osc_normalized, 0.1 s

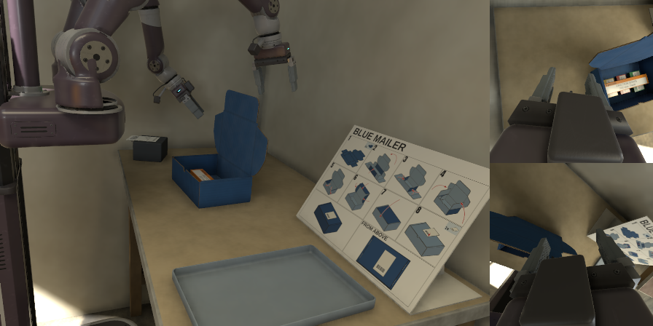R 582 -98 1140, 30 1 -95, 62 -76 19, 92. L 472 247 1006, 63 -25 -74, -37 -93 0, 60. Base. Camera -10 -1033 1235, 45 84 -29, 89 -45 8

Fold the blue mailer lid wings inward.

[-0.003, -0.009, -0.001, 0.000, 0.000, 0.000, -0.95, 0.000, 0.000, 0.000, 0.000, 0.000, 0.000, -0.27, 0.000, 0.000, 0.000]
